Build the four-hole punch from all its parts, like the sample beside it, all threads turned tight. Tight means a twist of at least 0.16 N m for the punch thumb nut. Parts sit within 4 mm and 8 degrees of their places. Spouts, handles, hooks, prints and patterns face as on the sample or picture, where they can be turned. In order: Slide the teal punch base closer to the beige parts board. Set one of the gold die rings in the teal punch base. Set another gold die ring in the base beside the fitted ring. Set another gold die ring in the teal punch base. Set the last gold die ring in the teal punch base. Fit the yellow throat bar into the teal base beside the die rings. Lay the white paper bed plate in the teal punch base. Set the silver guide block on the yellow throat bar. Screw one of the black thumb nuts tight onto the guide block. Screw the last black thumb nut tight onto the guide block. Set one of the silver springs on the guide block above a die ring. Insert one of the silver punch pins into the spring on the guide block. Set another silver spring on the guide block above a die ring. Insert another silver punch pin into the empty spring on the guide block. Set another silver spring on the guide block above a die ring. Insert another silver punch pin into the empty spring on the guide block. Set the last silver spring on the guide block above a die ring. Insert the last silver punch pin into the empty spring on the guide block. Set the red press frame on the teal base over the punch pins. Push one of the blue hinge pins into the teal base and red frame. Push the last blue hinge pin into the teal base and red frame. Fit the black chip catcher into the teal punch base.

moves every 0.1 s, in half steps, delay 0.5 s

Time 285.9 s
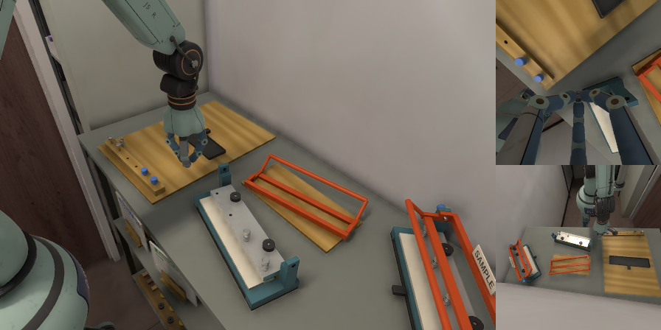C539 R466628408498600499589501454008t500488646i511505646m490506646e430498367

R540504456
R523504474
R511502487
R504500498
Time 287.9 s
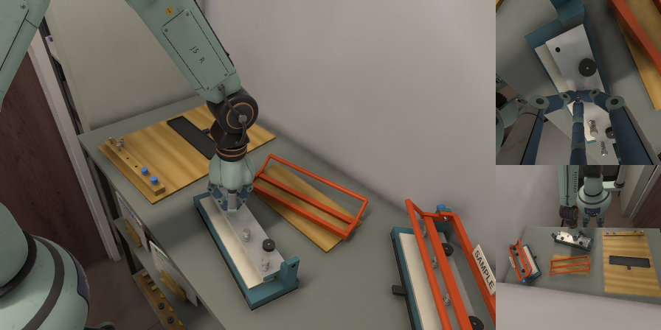C539 R491637379498600500590501456008t500488646i511506646m490506646e446503358

Rt500496500i504502500m496502500
Rt500496500i504502500m496502500
Rt500497500m496503500
Rt500498500i503502500m497502500
hold
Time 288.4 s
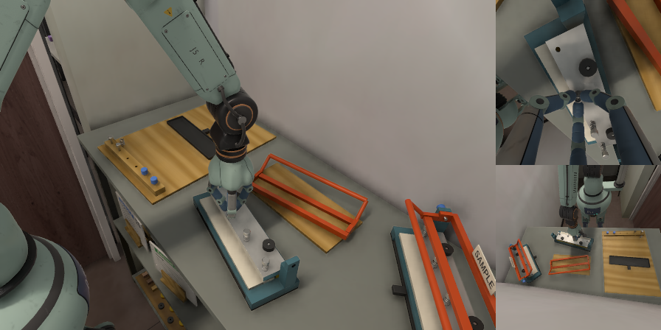C539 R491637379498600500590501457009t500487646i511506646m489506647e446503358

hold
Rt500499500
hold
hold
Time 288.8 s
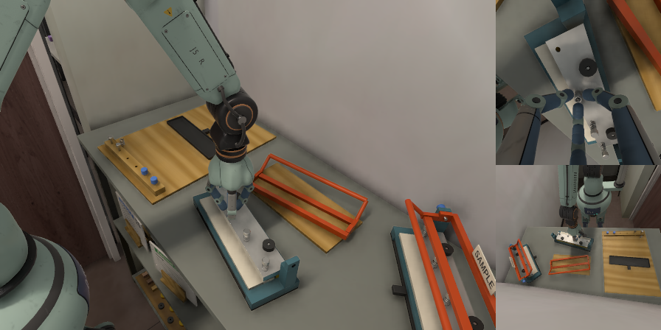C539 R491637379498600500590501457017t500483646i515508646m486508647e446503358

R500498500
R500494502t500498500i502501500m498501500
R498484504
R493474507
R480464516
R465458528500498500500
R446462544
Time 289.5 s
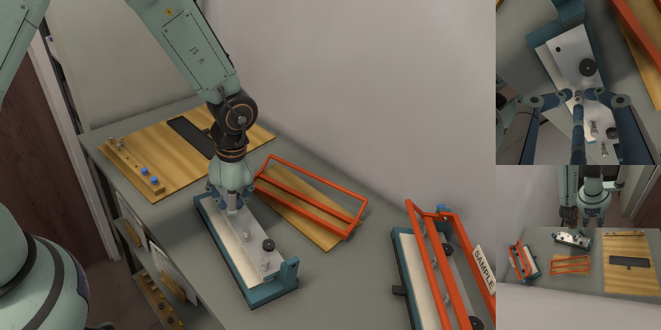C539 R491637379498600500590501457022t500481646i517509646m484509647e446503358

R431470557
R420482564500498500500
R416492569
R416496569500498502500
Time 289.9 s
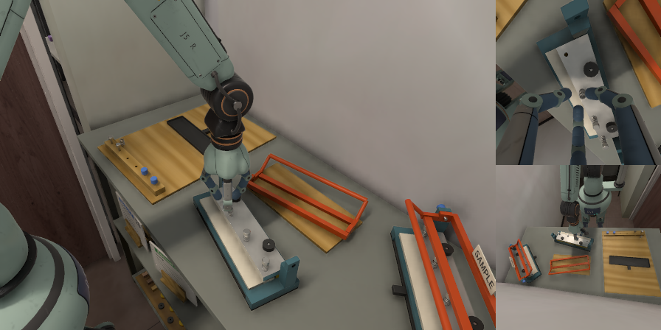C539 R488631382499600500590501457025t500479646i518510646m482510647e442500357

R415498571500498502500
R413500571
R415502571502498502500
R413502571502496502500
